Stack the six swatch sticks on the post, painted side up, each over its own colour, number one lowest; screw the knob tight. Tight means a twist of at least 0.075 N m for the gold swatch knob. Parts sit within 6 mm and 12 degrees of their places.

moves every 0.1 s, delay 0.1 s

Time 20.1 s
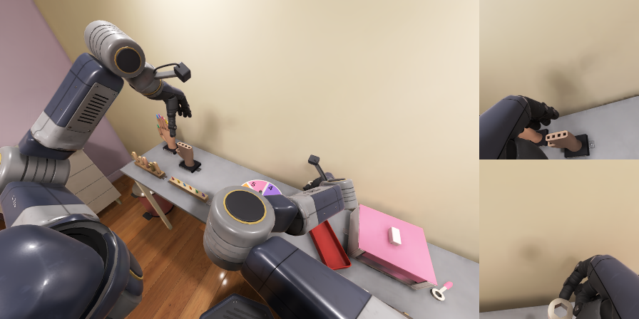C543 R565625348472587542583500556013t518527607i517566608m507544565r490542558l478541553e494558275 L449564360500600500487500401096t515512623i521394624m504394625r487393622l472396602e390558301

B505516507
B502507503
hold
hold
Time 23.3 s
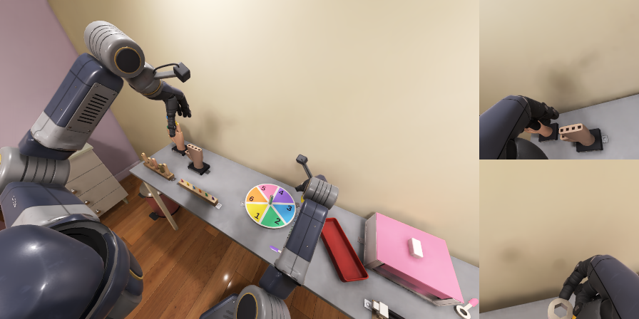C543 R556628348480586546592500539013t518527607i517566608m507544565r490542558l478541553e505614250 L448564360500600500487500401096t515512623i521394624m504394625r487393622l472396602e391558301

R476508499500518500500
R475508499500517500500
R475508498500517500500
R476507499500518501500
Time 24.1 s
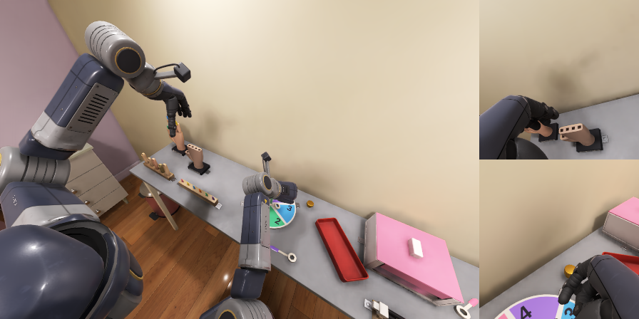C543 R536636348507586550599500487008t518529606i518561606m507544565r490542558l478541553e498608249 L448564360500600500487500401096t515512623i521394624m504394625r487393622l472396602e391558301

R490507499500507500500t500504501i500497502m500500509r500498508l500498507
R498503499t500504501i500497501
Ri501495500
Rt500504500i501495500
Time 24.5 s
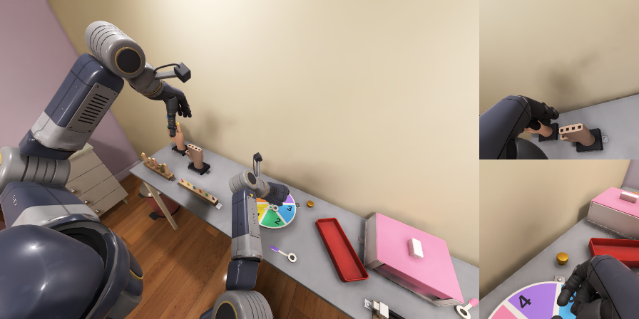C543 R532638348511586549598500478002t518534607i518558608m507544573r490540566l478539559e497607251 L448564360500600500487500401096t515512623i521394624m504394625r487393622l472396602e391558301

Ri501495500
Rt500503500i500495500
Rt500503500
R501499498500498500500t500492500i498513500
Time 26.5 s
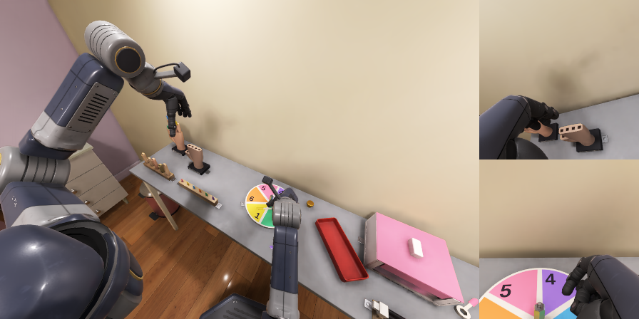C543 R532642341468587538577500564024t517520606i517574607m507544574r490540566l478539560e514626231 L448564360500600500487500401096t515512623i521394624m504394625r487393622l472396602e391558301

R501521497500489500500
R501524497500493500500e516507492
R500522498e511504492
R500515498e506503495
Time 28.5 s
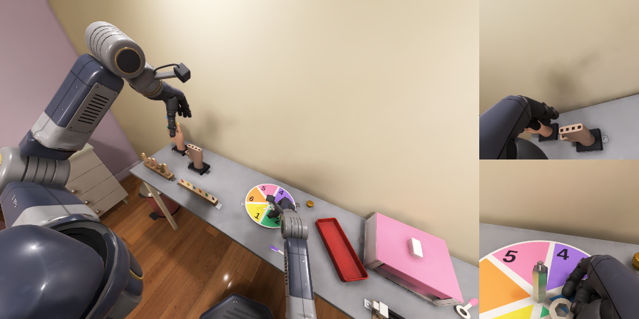C543 R533661342462586534567500575020t517523606i517570607m507544574r490540566l478539560e525631227 L448564360500600500487500401096t515512623i521394624m504394625r487393622l472396602e391558301

Rt500503500i500495500
Ri500495500
Rt500502500i500495500
Rt500499500i500499500
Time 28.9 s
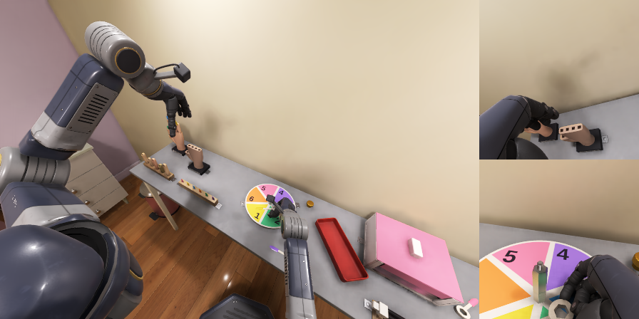C543 R533660342462586534567500575015t517525606i517566608m507544574r490540566l478539560e525631227 L448564360500600500487500401096t515512623i521394624m504394625r487393622l472396602e391558301

Rt500503499i500497498m500499498r500500498l501500498
Rt501506498i501495497m500500497r500500497
Rt501507498i501494497m500500497r500500497l501501497
R502495500t500508498i501492497m500500497r500500497
R504487500499499499500m500500497r500500497l501500497
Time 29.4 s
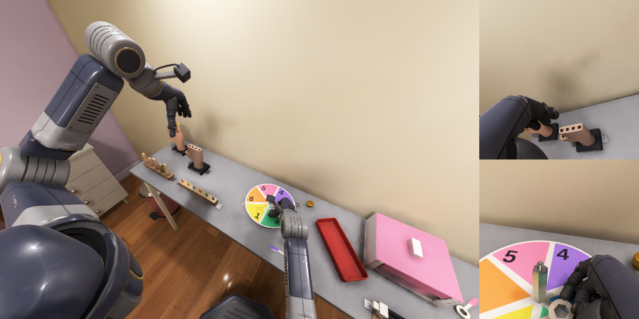C543 R533660342462586533567500575014t517526606i517566607m507544571r490540563l479539557e524631228 L448564360500600500487500401096t515512623i521394624m504394625r487393622l472396602e391558301

R504478499m500500497r500500497l500500498
R504471497499498498500i502491497m500500497r500500497l500500498
R498468491499495498500m500500497r500500497l500500498e491496507
R488469483500491500500
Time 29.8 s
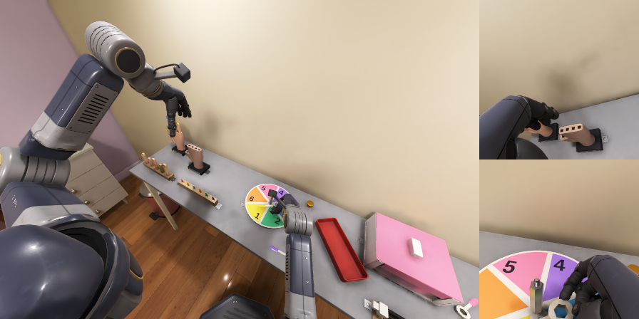C543 R534650341463588531565500576013t517526607i518566608m507544567r490540560l479540554e521630231 L448564360500600500487500401096t515512623i521394624m504394625r487393622l472396602e391559301

R478475477500488501500t501507497i501491496m500500497r500501498l500501498
R473483476501485501500
R479489488501483501500
R492491508500482501500m500501499r499501499l500501499
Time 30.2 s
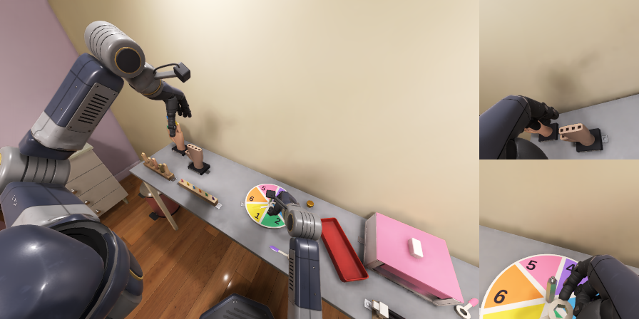C543 R524641332458587524548499587014t518526607i518566608m507544564r490541557l479541552e525631227 L448564360500600500487500401096t515512623i521394624m504394625r487393622l472396602e391558301

R505493527499483501500
R514495538500484501500
R516499535501488501500r500501499
R513505522501493500500
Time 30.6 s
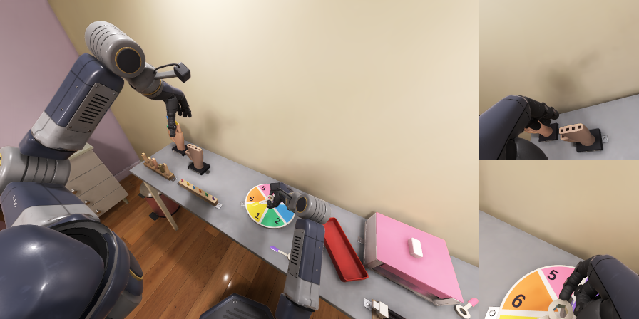C543 R527638344452587512526501597014t518526607i517566608m507545563r490542557l478541551e519624248 L448564360500600500487500401096t515512623i521394624m504394625r487393622l472396602e391558301

R507507510501496500500
R503504502e498497505
Re497497502
hold
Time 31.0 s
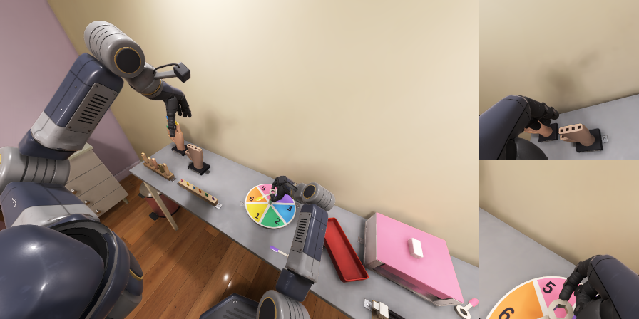C543 R529640349451586510520500598014t518526607i517566608m507545563r490542556l478541551e519623252 L448564360500600500487500401096t515512623i521394624m504394625r487393622l472396602e390558301

hold
hold
hold
R501500498
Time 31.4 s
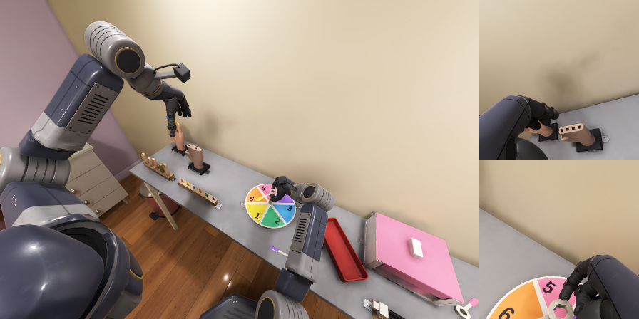C543 R529641349451587510521500598014t518526607i517566608m507545563r490542556l478541551e519623251 L448564360500600500487500401096t515512623i521394624m504394625r487393622l472396602e391558301

hold
hold
hold
R501506499500499500500
R501512499
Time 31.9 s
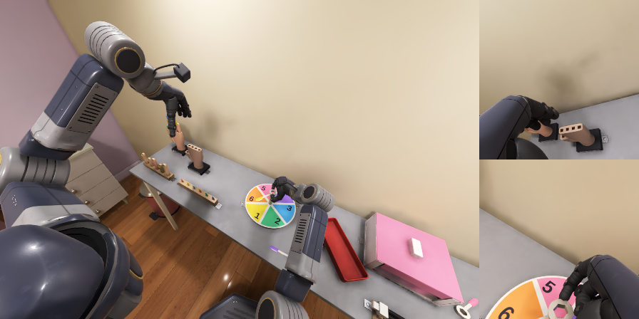C543 R529641348451587510520500598014t518526607i517566608m507545563r490542556l478541551e519623251 L448564360500600500487500401096t515512623i521394624m504394625r487393622l472396602e391558301

R501511498
R501507498
R500507499
R500508499
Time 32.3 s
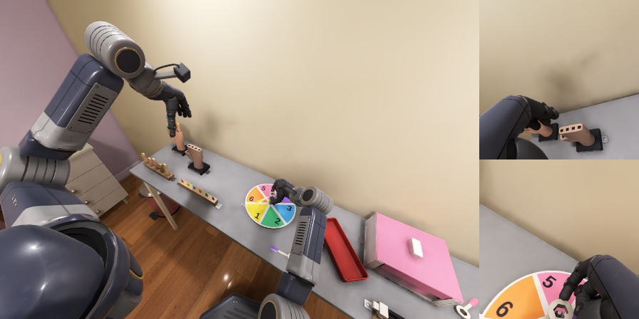C543 R529646348451587510520500598014t518526607i517566608m507545563r490542556l478541551e520625249 L448564360500600500487500401096t515512623i521394624m504394625r487393622l472396602e391558301

R501511499
R501514499
R501518498t499507497
R501521499500500500500
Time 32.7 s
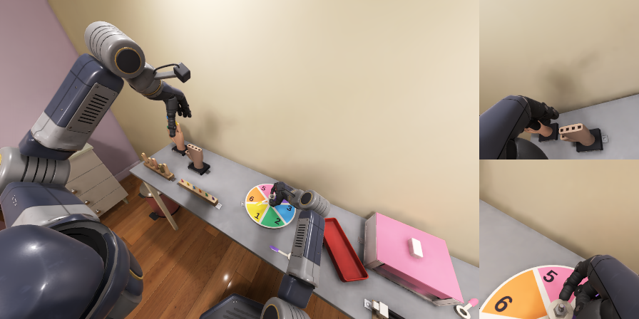C543 R529651348451587510520500598014t518526607i517566608m507545563r490542556l478541551e522626247 L448564360500600500487500401096t515512623i521394624m504394625r487393622l472396602e391558301

R501520499
R501516499
R501510499
R501505499
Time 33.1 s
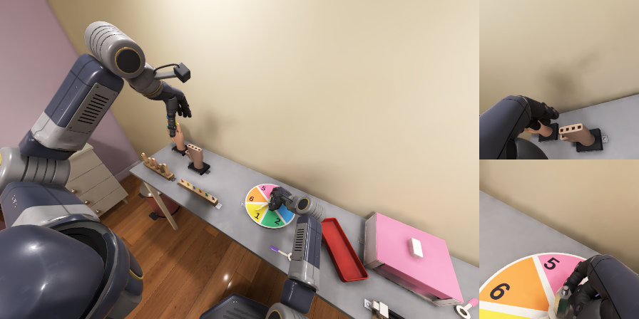C543 R529659348451587510520500598014t517526607i517566608m507545563r490542556l478541551e524627246 L448564360500600500487500401096t515512623i521394624m504394625r487393622l472396602e391558301

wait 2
R501500499
hold
Rt499505498i501493497
Rt500502499i501498499
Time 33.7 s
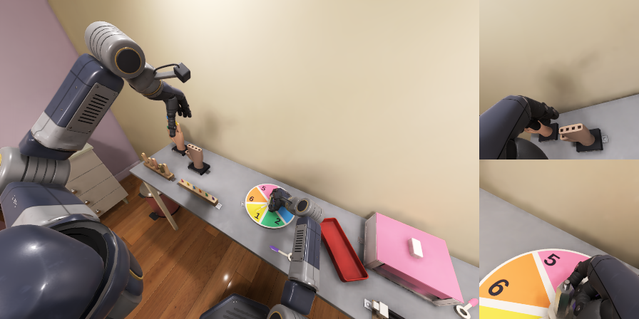C543 R529660348451587510520500598014t517526607i517566608m507545563r490542556l478541551e524628245 L448564360500600500487500401096t515512623i521394624m504394625r487393622l472396602e391558301

Rt500499500i500501500
Rt500497500i500502500
R501499499t499496501i499503500
Rt499497500i499503500
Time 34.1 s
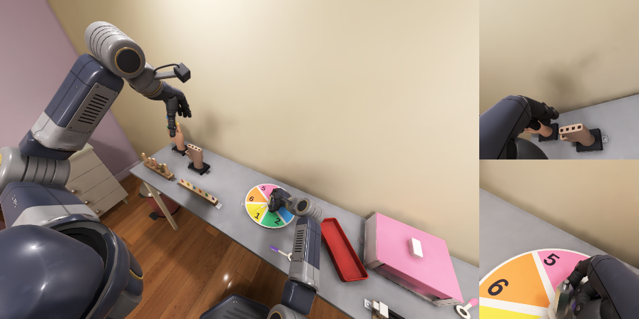C543 R529660348451587510520500598018t517523607i517568608m507545563r490542556l478541551e524628245 L448564360500600500487500401096t515512623i521394624m504394625r487393622l472396602e391558301

Rt500499500i500503500m500499502r500499502l500499501
Rm500499506r500499504
Rt500501499i500501499l501498505
Rm500500506r500499506l501499504
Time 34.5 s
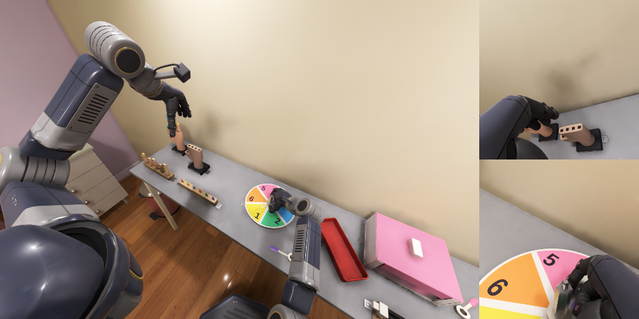C543 R529660348451587510520500598020t517523607i517571608m507544568r490541559l478540553e524628245 L448564360500600500487500401096t515512623i521394624m504394625r487393622l472396602e391558301

Rm500500506r500499505
Rr500499505l500500502
Rr500500502
R501498498t499497500i499503500r500500502l500500502
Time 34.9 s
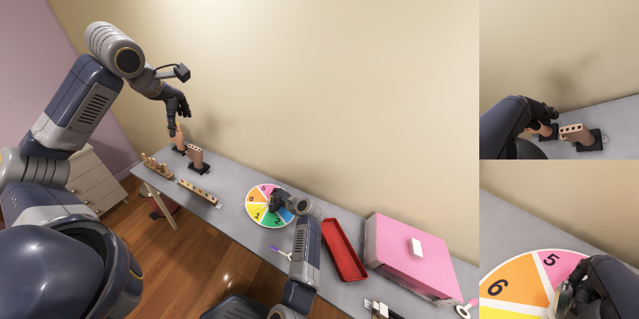C543 R529660348451587510520500598019t517523606i517571607m507544574r490540565l478539557e524628245 L448564360500600500487500401096t515512623i521394624m504394625r487393622l472396602e391558301

R505492497r500500501
R511484494i500502500l500500502
R519479483t500499500e501501499
R525479470500499500500l501500501
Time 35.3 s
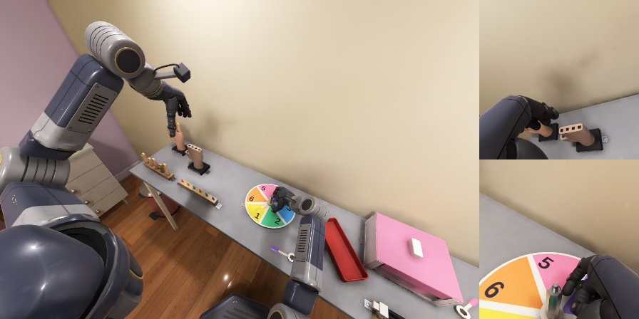C543 R534654345451587510520500598024t516520606i517574607m507544574r490540566l478539559e524628245 L448564360500600500487500401096t515512623i521394624m504394625r487393622l472396602e391558301

R528482461
R528486456
R527490454
R527493454499499500500
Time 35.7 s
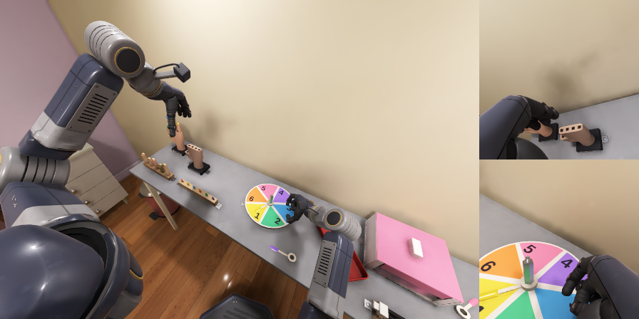C543 R545648328451587510519499598024t516520606i517574607m507544574r490540566l479539559e533633233 L448564360500600500487500401096t515512623i521394624m504394625r487393622l472396602e391558301

R525494456
R524493459500499501500
R525493459e559497448
R526494456500499500500e550488447
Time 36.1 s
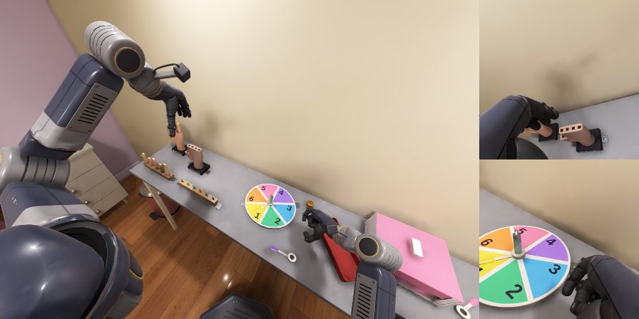C543 R556645310451587509518500598024t516520606i517574607m507544574r490540566l479539559e555635213 L448564360500600500487500401096t515512623i521394624m504394625r487393622l472396602e391558301

R527495454e533483450
R528495454500498501500e518483457
R530496456e508484464
R532497458
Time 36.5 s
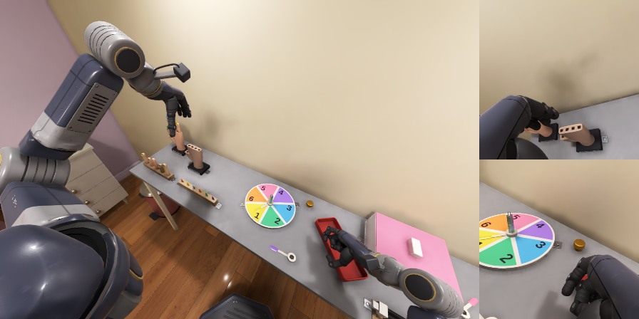C543 R569643291451587509517500599024t516520606i517574607m507544574r490540566l479539559e565627193 L448564360500600500487500401096t515512623i521394624m504394625r487393622l472396602e390559301

R534499459
R535501459499499500500
R537502461
R538502462500499500500
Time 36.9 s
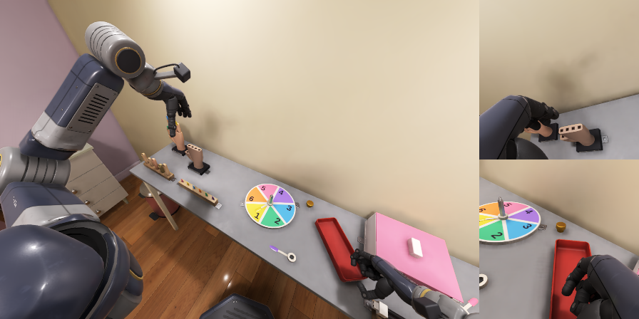C543 R584643274451587508516500599024t516520606i517574607m507544574r490540566l479539559e565622184 L448564361500600500487500401096t515512623i521394624m504394625r487393622l472396602e390559301

R539503463
R540505465500499500500
R540506466
R541506467500499500500
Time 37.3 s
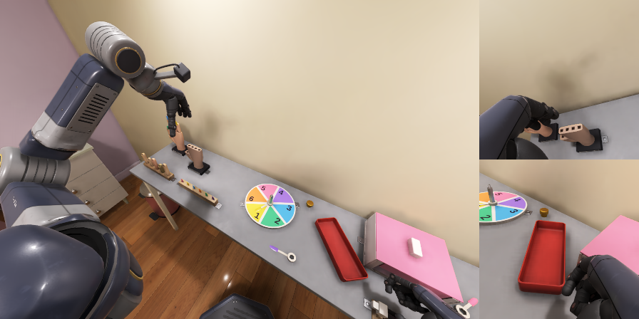C543 R602645259451587508515500599024t516520606i517574607m507544574r490540566l479539559e569618179 L448564361500600500487500401096t515512623i521394624m504394625r487393622l472396602e390559301

R541507467
R542508468499499500500
R543509470
R543509471500499500500
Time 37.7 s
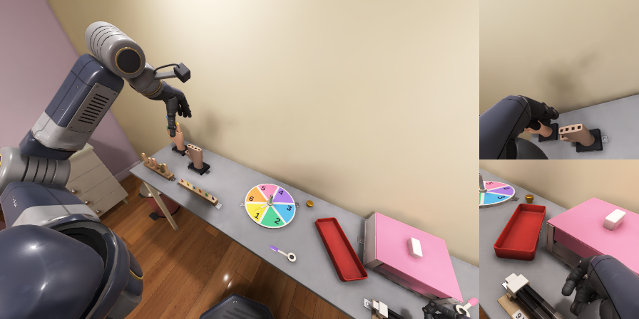C543 R620648245450587507514500599024t516520606i517574607m507544574r490540566l479539559e579611178 L448564361500600500487500401096t515512623i521394624m504394625r487393622l472396602e390559301

R543510471
R544510472
R543510473
R541510474500499499500
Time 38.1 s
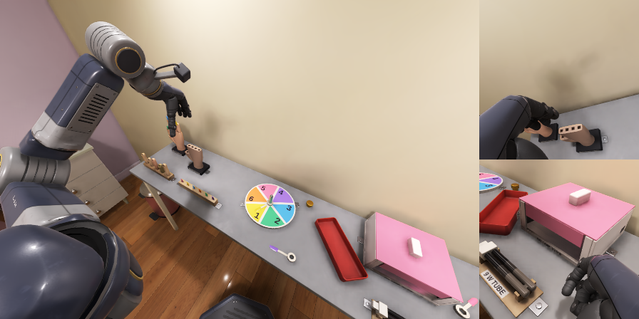C543 R640653234450586507513500599024t516520606i517574607m507544574r490540566l479539559e593603181 L448564361500600500487500401096t515512623i521394624m504394625r487393622l472396602e390559301

R534509478
R525506484
R514503490
hold
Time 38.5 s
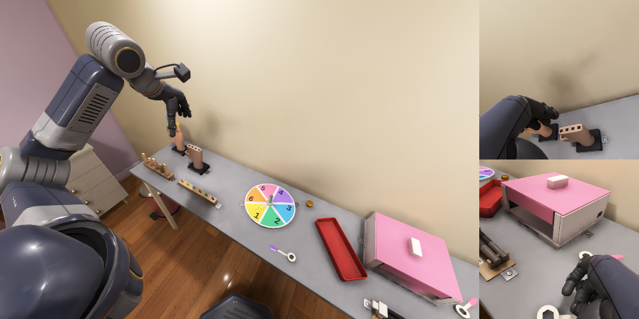C543 R651655227450586506512499599024t516520606i517574607m507544574r490540566l479539559e603597187 L448564361500600500487500401096t515512623i521394624m504394625r487393622l472396602e390559301

hold
hold
R499500499
hold
R498501500
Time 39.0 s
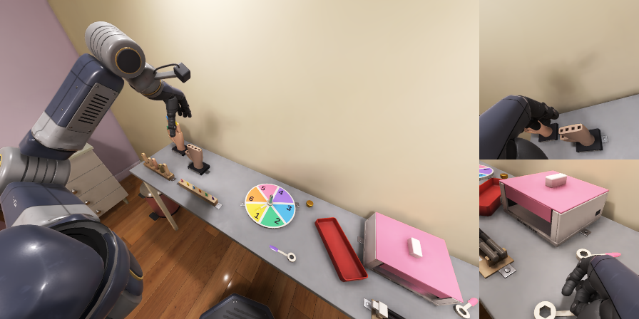C543 R651656227450587506512500599024t516520606i517574607m507544574r490540566l479539559e603597187 L448564361500600500487500401096t515512623i521394624m504394625r487393622l472396602e390559301

R494505501
R490509502
R488511503499500500500
R488511503
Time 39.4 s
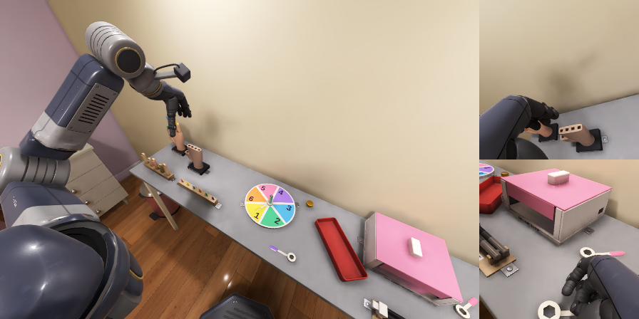C543 R649658227450587506512500599024t516520606i517574607m507544574r490540566l479539559e600600186 L448564361500600500487500401096t515512623i521394624m504394625r487393622l472396602e390559301

R493511502
R497511500
hold
R500502499
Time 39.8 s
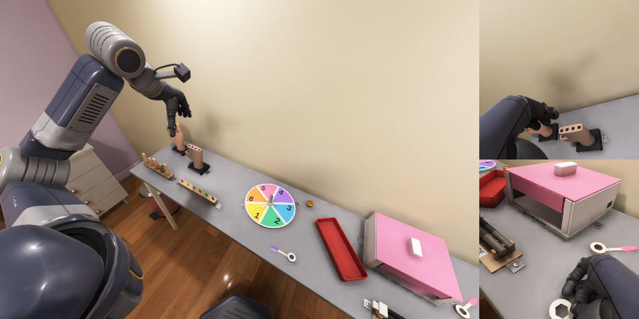C543 R646663228450587505512501599024t516520606i517574607m507544574r490540566l479539559e599602186 L448564361500600500487500401096t515512623i521394624m504394625r487393622l472396602e390559301

hold
hold
Rt500504500i500495500
hold
Ri500495500
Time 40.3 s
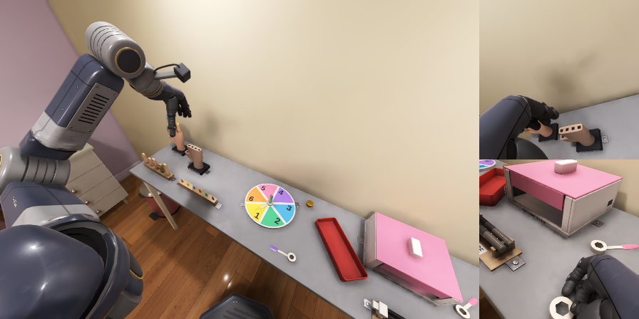C543 R646663228450587505512501599021t517521606i517571607m507544574r490540566l479539559e599602186 L448564361500600500487500401096t515512623i521394624m504394625r487393622l472396602e390559301

Rt500503500i500495500
Rt500503500i500495500
Ri500495500
Rt500499500i500499500
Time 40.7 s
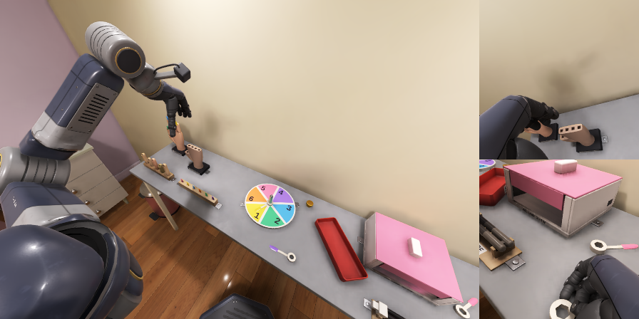C543 R646663228450587505512501599015t517525606i517565608m507544574r490540566l479539559e599602186 L448564361500600500487500401096t515512623i521394624m504394625r487393622l472396602e390559301

Rt500503499i501497498m500500499r500500498l500500499
Rt500506498i501495497m500500497r500500497l500500497
Rr500500497
R499497500500501501500t500501499i500497499m500500497r500500497l501500497
